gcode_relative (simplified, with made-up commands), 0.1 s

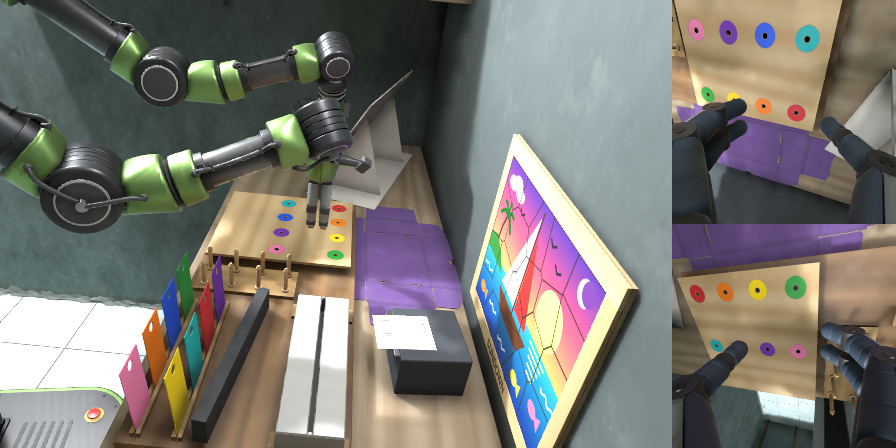R 690 6 152, 4 26 -97, -16 -95 -26, 71, tips 0 -45 145, 12 44 147, -12 44 147. L 727 215 152, -5 -27 -96, 17 95 -27, 71, tips 0 45 146, 12 -44 147, -12 -44 147. Base. Camera 565 -845 614, 16 85 -50, 99 -13 9

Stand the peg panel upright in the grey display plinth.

T1 G91 G1 X0.2 Y0.0 Z-7.3 A0.0 B0.0 C0.0 S71.8
T2 G91 G1 X0.2 Y0.0 Z-7.5 A0.0 B0.0 C0.0 S71.5
